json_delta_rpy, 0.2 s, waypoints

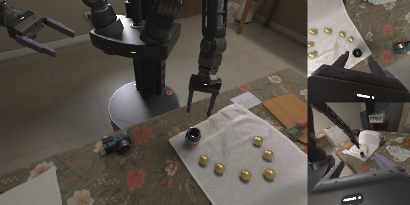R 475 -45 485, -14 90 -41, 99 13 -4, 110. L 392 450 224, 31 2 -95, 7 -100 0, 70. Camera 897 462 798, -62 -26 -74, -36 93 -3

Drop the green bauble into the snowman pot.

{"right": {"position": {"x": 0.0, "y": 0.4, "z": 0.2}, "rotation": {"roll": 0.0, "pitch": -0.1, "yaw": 0.0}}, "left": {"position": {"x": -2.3, "y": -0.4, "z": 14.5}, "rotation": {"roll": -0.1, "pitch": 0.1, "yaw": 0.0}}}
